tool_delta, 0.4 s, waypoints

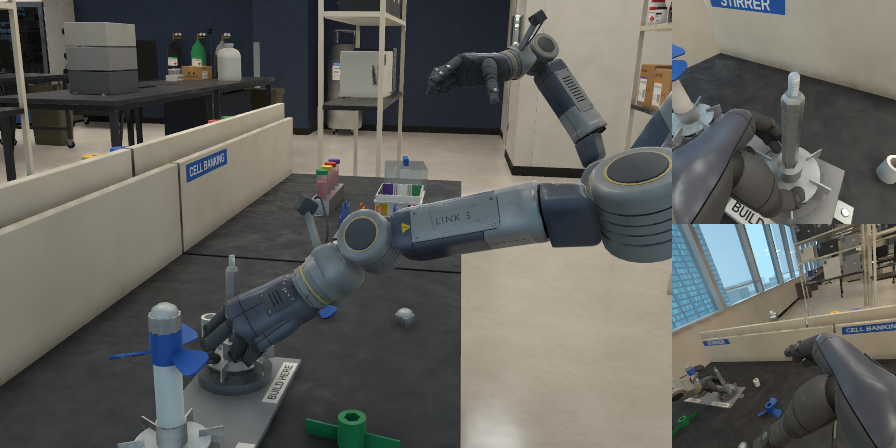R 243 73 1260, -34 52 -78, -94 -27 22, 96, tips 15 -12 123, 21 106 124, 4 106 125, -13 107 122, -28 104 102. L -128 381 799, -36 81 47, 81 2 58, 50, tips 15 -14 124, 24 -79 126, 6 -80 125, -10 -41 64, -22 -40 58. Base. Camera 438, 0 26 97, 100 -1 0

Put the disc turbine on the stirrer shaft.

R500500500500500500500 L502501488t500500500i500500500m500500500r500501502l500500501
